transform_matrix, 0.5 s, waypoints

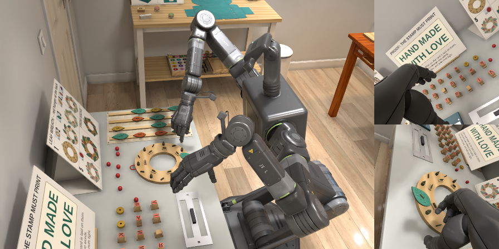R 367 -83 887, 1 2 -100, 51 86 2, 29, tips 15 16 125, 15 78 126, 6 43 74, -10 40 66, -22 39 59. L 424 383 1109, 3 0 -100, -100 0 -3, 96, tips 15 12 123, 21 -106 124, 4 -106 125, -13 -107 122, -28 -104 102. Base. Camera 597 1098 1898, -16 -77 -62, -98 17 3
right matrix: -0.860 0.509 0.013 0.367 0.510 0.860 0.019 -0.083 -0.002 0.023 -1.000 0.887; gripper: 0.029; thumb: 0.015 0.016 0.125; index: 0.015 0.078 0.126; middle: 0.006 0.043 0.074; ring: -0.010 0.040 0.066; little: -0.022 0.039 0.059
left matrix: 0.000 -1.000 0.025 0.424 -1.000 0.000 -0.003 0.383 0.003 -0.025 -1.000 1.109; gripper: 0.096; thumb: 0.015 0.012 0.123; index: 0.021 -0.106 0.124; middle: 0.004 -0.106 0.125; ring: -0.013 -0.107 0.122; little: -0.028 -0.104 0.102
base: 0.000 0.000 0.000

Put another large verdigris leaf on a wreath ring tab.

right matrix: -0.987 0.163 0.005 0.365 0.163 0.986 0.026 -0.164 -0.001 0.026 -1.000 0.882; gripper: 0.030; thumb: 0.015 0.017 0.125; middle: 0.006 0.044 0.074; ring: -0.010 0.041 0.066; little: -0.021 0.039 0.058
left matrix: 0.000 -1.000 0.025 0.425 -1.000 -0.001 -0.004 0.384 0.004 -0.025 -1.000 1.109
